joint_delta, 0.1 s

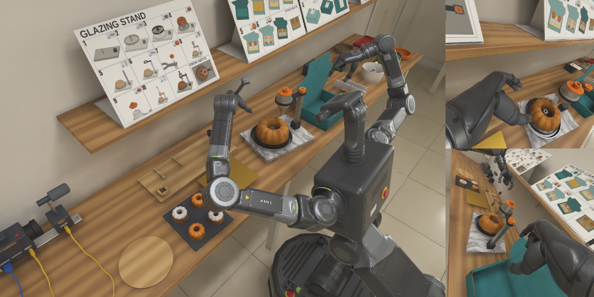R joints 129 92 -57 97 129 -94 -20, 362 -416 289, 24 24 -94, 65 68 34, 46, tips 14 5 124, 15 88 125, 7 44 74, -10 40 66, -21 39 60. L joints 130 43 -81 93 116 -57 53, 544 39 287, -21 -69 -69, -95 30 -2, 66, tips 15 -6 125, 24 -87 125, 7 -87 125, -10 -40 66, -22 -39 59. Torso joints 116. Base. Camera -46 829 987, 48 -54 -69, -75 -67 0

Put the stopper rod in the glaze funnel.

R502498502498499497502501t500500500i500501500m500500500r500500499l500500500 L447601501539520575512501t500500500i500500500m500500500r500500500l500500500 T499 B500500500
